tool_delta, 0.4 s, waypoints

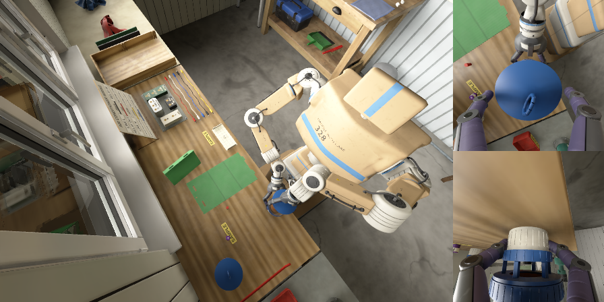R 272 1145 171, 0 64 -77, 100 0 0, 59, tips 0 -39 146, 0 37 146. L 271 945 166, 0 100 0, 99 0 11, 123, tips 0 70 146, 0 -69 147. Base. Camera 1168, 1 92 40, 100 -1 0

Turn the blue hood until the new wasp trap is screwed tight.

R500500500500500500485t500530492i500456484 L500500500500500473487t500493500i500508500 B500500500
